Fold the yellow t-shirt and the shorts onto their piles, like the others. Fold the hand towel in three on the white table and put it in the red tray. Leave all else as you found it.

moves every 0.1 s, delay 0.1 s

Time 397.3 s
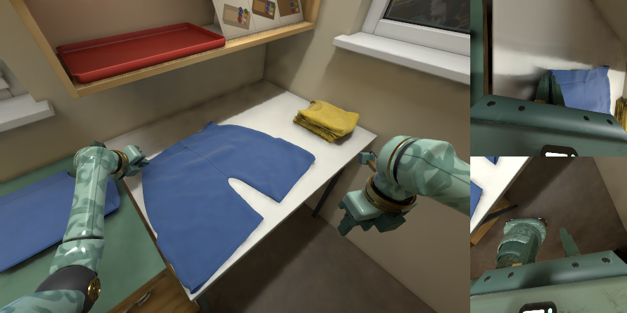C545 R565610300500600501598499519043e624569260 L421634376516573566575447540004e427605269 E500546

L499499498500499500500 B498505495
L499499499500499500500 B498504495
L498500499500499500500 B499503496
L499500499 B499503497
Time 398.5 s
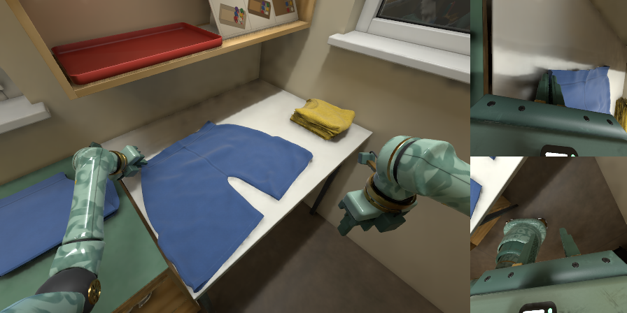C545 R565610300500600501598499519043e625569261 L420634375514573566574447542004e427606268 E500546

R481500500500494500500
R474500499500493500500
R469499499500491500500
R466499499500489500500
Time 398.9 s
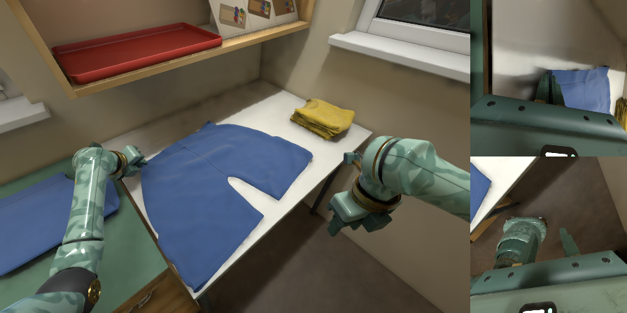C545 R558610300501600501596499527043e620571267 L420634375514573566574448542004e427606268 E500546

R464499498500489500500e473509525
R464499497500489501500e472509524
R464500497500489501500e472507523
R465500497500489500500e471505522
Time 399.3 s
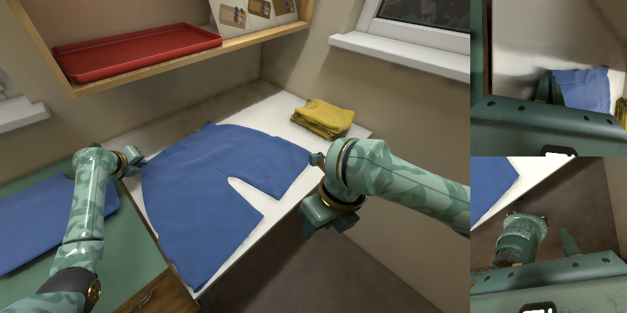C545 R543610299500600501591499542043e609574278 L420634375514573566574448542004e427606268 E500546

R466499496500489500500e470503519
R466499495499489501500e471499519
R466499495500489501500e472496519
R466500494500490500500
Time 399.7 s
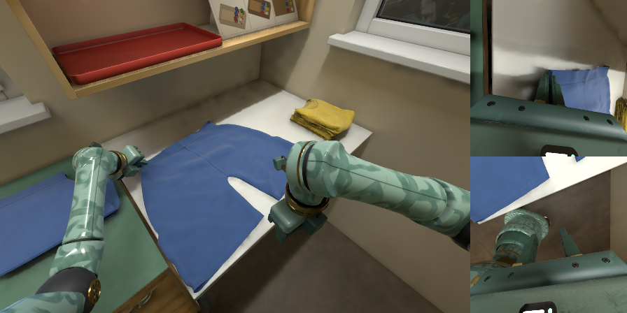C545 R528610298500600500582500557043e597575287 L420634375514573567574447542004e427606268 E500546

R465501493499492500500
R465502491498495499500
R464504490499496499500e462503510
R462506489499496499500e460507506
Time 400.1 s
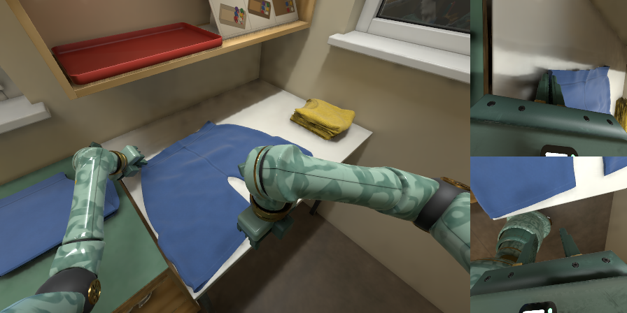C545 R511611295502600498575499566043e578574296 L420634375514573566574448542004e427606268 E500546

R462509489498497499500e460508503
R463510489498497499500e462508500
R465512488499496499500e463511497
R467514489499496499500
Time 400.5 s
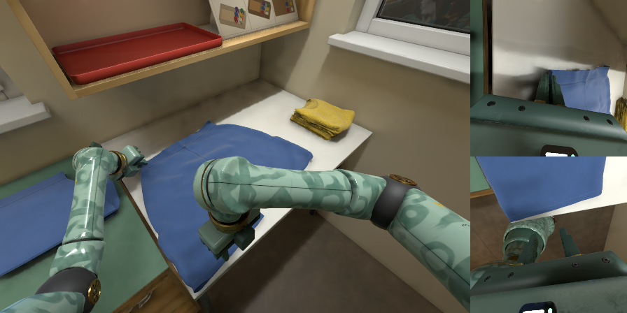C545 R497614291504600496572500570043e565576297 L420634375514573566574448542004e427606268 E500546

R470516490499497499500
R474517491499497499500
R479518493499497499500
R484519495499497500500e485510490
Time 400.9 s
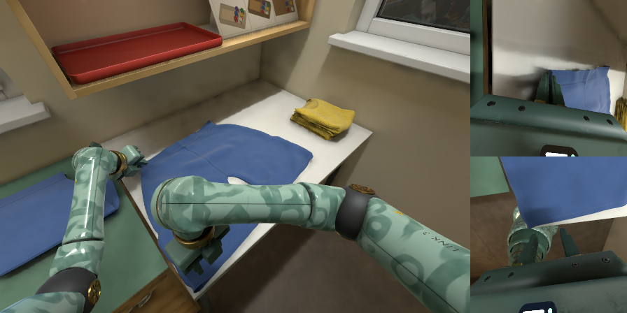C545 R483621286508600494567499574043e549582292 L420634375514573566574447542004e427606268 E500546

R489522497e491512489
R493524499
R496521499
R498515499500500500500
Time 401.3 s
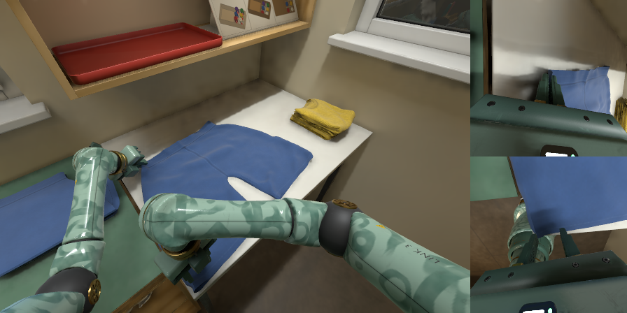C545 R478630285508599493566500575043e546586289 L420634375514573566574447542004e427606268 E500546

R499508500
R500503500
hold
hold
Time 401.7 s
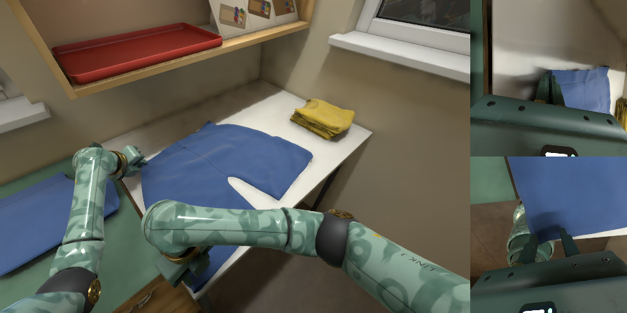C545 R478634285508599493566500575043e545589287 L420634375514573566574447542004e427606268 E500546

R500503499
R500507498500500501496
R500509497
R500509497
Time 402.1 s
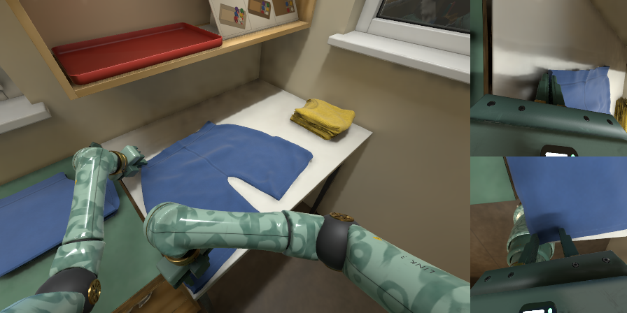C545 R478636285507600493566500575039e546590286 L420634375514573566574447542004e427606268 E500546

R500505498
hold
R500500499
hold
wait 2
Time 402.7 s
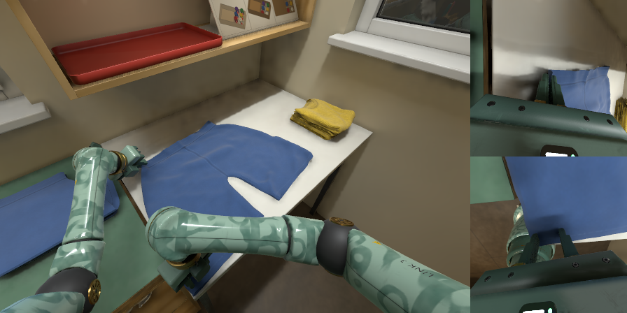C545 R478638284507600493566500575039e546592284 L420634375514573566574447542004e427606268 E500546

R500500500
R500501500
R500502499
R500503499
hold
R501503499
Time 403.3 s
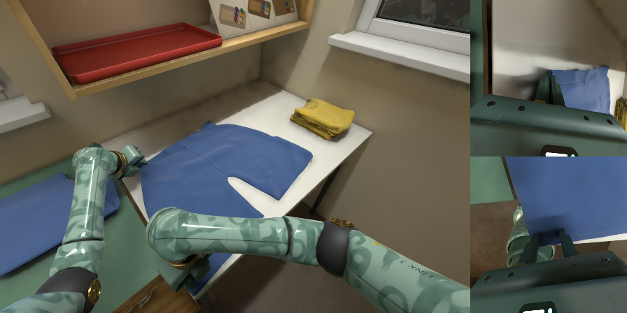C545 R478639284507600494566500575039e546592284 L420634375514573566574447542004e427606268 E500546

hold
R500502499
R501502500500500500496
R502502501
R502502501500500500495
R503502502
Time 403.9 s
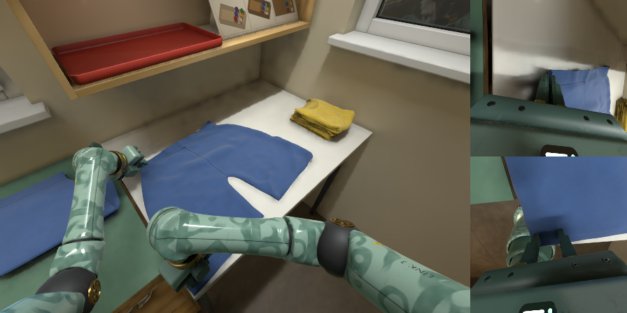C545 R478639284506600494566501575035e546592284 L420634375514573566574447542004e427606268 E500546

R503502502500500499496
R503502503
R503502503500500499495
R504503503
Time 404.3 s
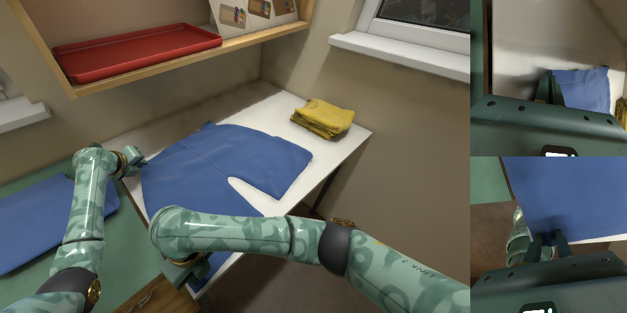C545 R478639285507600493566501575027e547592284 L420634375514573566574447542004e427606268 E500546

R504503502500500500495
R504502502
R503502502500500499495
R503503503
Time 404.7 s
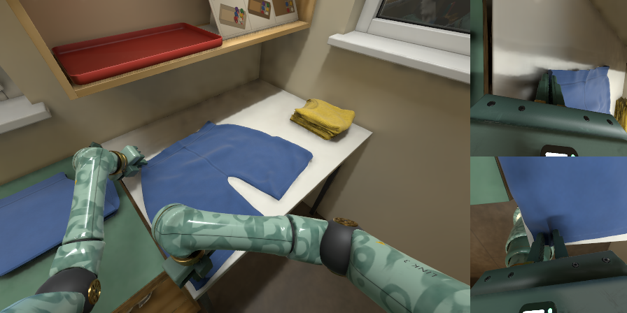C545 R479639286506600493566501575014e548592285 L420634375514573566574447542004e427606268 E500546

R503503503500500499493
R504502503500500499493
R503502502500500500495
R502503501
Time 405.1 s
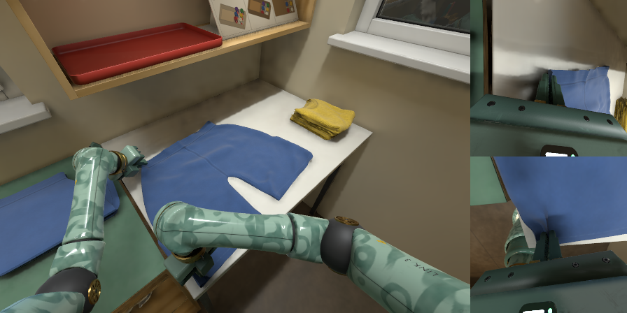C545 R480639287507600493566501575004e548592285 L420634375514573566574447542004e427606268 E500546

hold
hold
R502502500
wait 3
R501503500
hold
hold
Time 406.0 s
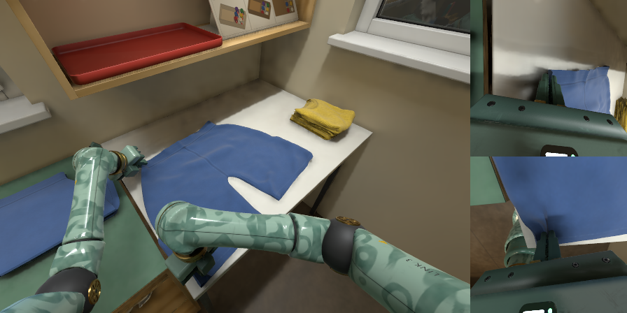C545 R480639287506600493566501575002e549592285 L420634375514573566574447542004e427606268 E500546

hold
R501502500
R502499501501500499500 L500498500500500501500
R503494502502500499500 L500496501500499502500
R503487503503501498500 L500494501501499503500
R503481503504501498500 L500493501501499504500
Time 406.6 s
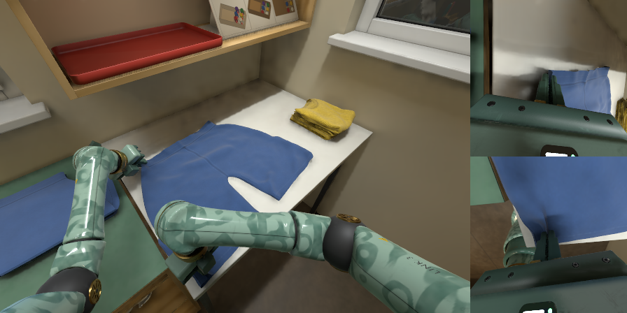C545 R481637287507600495566499575002e549591285 L420633375512573567575449542004e428606268 E500546

R504477504504500498500 L500492501501498505500
R506476506504500498500 L501490502501498505500
R507476508505501498500 L501491503501498505500
R507476509505501498500e502480514 L501491503501498505500
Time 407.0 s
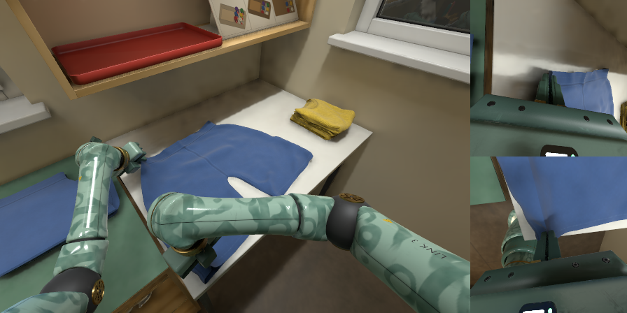C545 R483628290510599502566492574002e549583292 L420630376506573568577453543004e429606268 E500546

R508477509503501498500e503481512 L501491503500498505500
R509478510502501499500 L502492503499498505500
R510479511503501499500 L503492503499498505500
R511480512503501499500 L503493503499498505500
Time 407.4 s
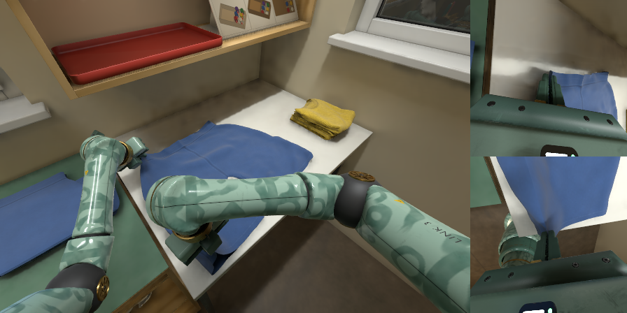C545 R486618294512599506567487573002e551575297 L420626377499573568579459546004e431605270 E500546

R512480514503501499500 L503493504498497505500
R513480515502500499500 L504493504498497505500
R514481515502500499500e511484506 L504493504499497505500
R514483516503501499500e511486505 L504494504499498505500
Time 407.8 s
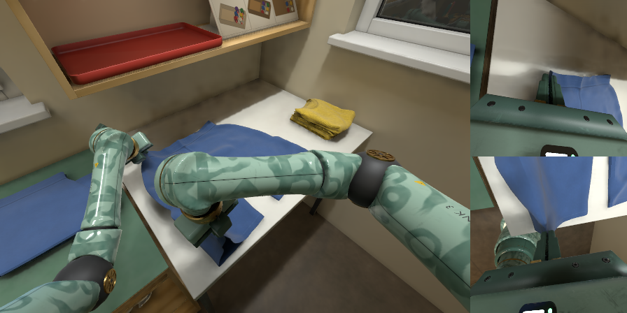C545 R492610300513599510567484572002e556566301 L422624379491575566580466550004e434604273 E500546

R513485515503501499500e511487505 L504493504499498505500
R512487514502501499500e510488504 L504494504499498504500
R510490511502501499500e508489503 L503496503
R507493508e506491502 L503497502500499502500
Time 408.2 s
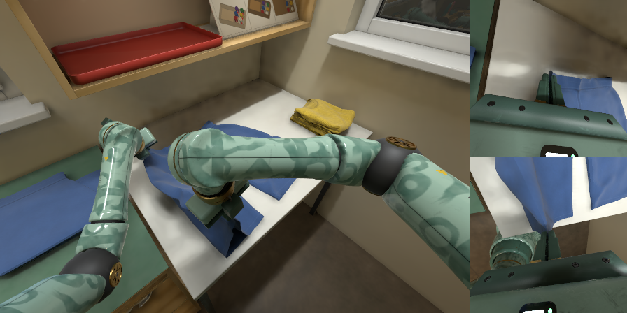C545 R497603307514598514568480570002e561560303 L424621381484575565580472553004e436602276 E500546

Re503494501
R502499501
hold
hold
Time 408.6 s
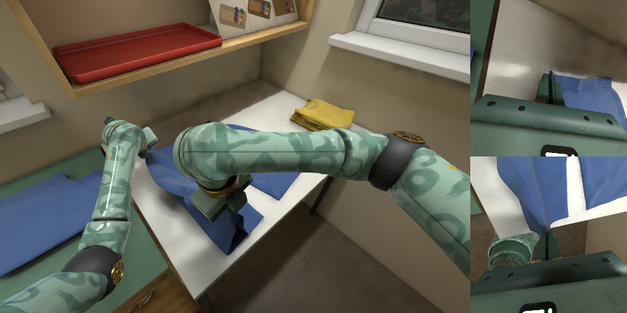C545 R499603308515598514568480570002e562558304 L424621381483575564580473553004e437601276 E500546

hold
B501499500
B503497501
B506493502
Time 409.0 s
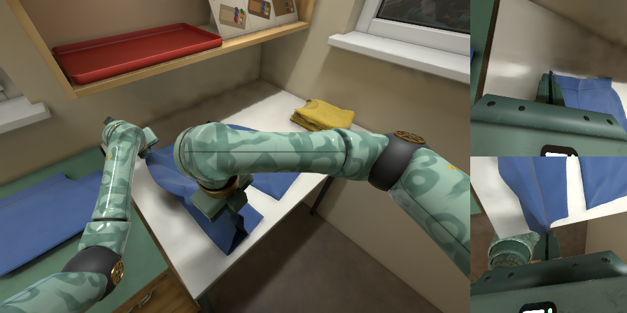C545 R499603308515598514568480570002e563558304 L424621381483575564580473553004e437601276 E500546

B508490502
B511488503
B513485504
B516482504
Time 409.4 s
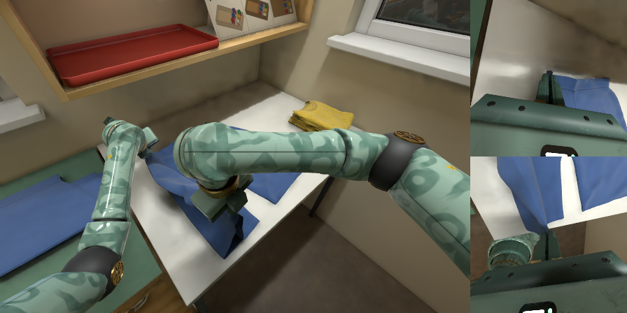C545 R499603308515598514568480570002e562558303 L424621381483575564580473553004e436601276 E500546

B518480505
B520478505
B521476506
B522474506
